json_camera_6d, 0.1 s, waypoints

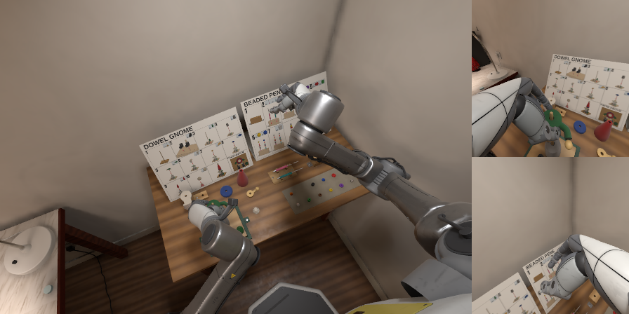R 128 -164 731, -51 14 85, 51 -75 43, 17, tips 15 27 134, 16 74 135, 7 47 80, -11 44 72. L -76 159 776, 27 3 96, 93 25 -27, 24, tips 14 -22 134, 16 -75 135, 7 -49 67, -11 -46 60. Camera 983, -9 -53 -84
{"right": {"position": [0.128, -0.164, 0.731], "rotation": [-0.696, -0.649, -0.307, 0.508, -0.748, 0.428], "gripper": 0.017, "thumb": [0.015, 0.027, 0.134], "index": [0.016, 0.074, 0.135], "middle": [0.007, 0.047, 0.080], "ring": [-0.011, 0.044, 0.072]}, "left": {"position": [-0.076, 0.159, 0.776], "rotation": [0.246, -0.968, -0.040, 0.930, 0.248, -0.270], "gripper": 0.024, "thumb": [0.014, -0.022, 0.134], "index": [0.016, -0.075, 0.135], "middle": [0.007, -0.049, 0.067], "ring": [-0.011, -0.046, 0.060]}}

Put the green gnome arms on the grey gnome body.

{"right": {"position": [0.128, -0.164, 0.732], "rotation": [-0.700, -0.645, -0.307, 0.504, -0.750, 0.429], "gripper": 0.018, "thumb": [0.014, 0.027, 0.134], "index": [0.016, 0.074, 0.135], "middle": [0.007, 0.047, 0.080], "ring": [-0.011, 0.043, 0.071]}, "left": {"position": [-0.067, 0.211, 0.857], "rotation": [0.239, -0.970, -0.047, 0.935, 0.243, -0.257], "gripper": 0.008, "thumb": [0.013, -0.034, 0.132], "index": [0.018, -0.063, 0.132], "middle": [0.007, -0.048, 0.068], "ring": [-0.011, -0.046, 0.060]}}
